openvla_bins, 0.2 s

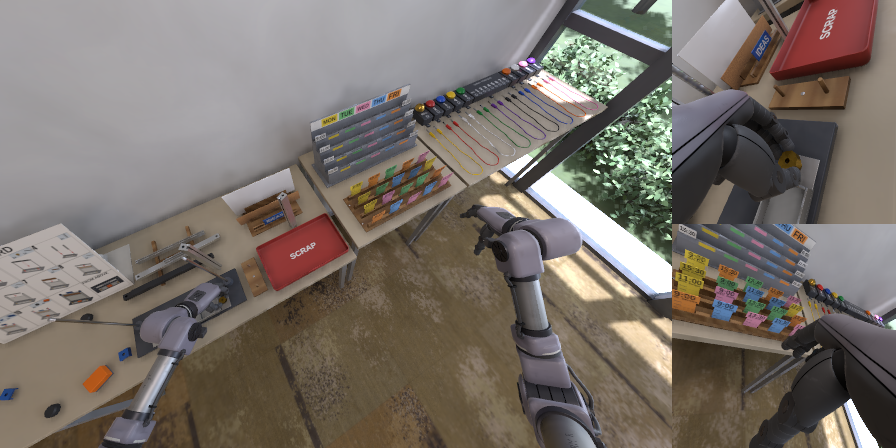R 400 25 660, 0 45 89, 0 -89 45, 96, tips 15 -12 123, 26 105 124, 5 106 125, -16 106 122, -40 102 103. L -408 272 801, -1 45 89, -28 86 -44, 18, tips 15 -31 124, 22 -63 124, 5 -63 124, -12 -43 55, -28 -40 51. Base. Head 0 63. Camera 885, 0 -45 -89

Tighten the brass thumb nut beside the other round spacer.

128 128 128 128 128 128 255 128 128 128 128 128 128 128 128 128 128 128 128 128 128 128 128 128 128 128 129 129 42 128 139 131 128 124 130 128 124 129 128 128 128 128 129 128 128 128 128 128 128
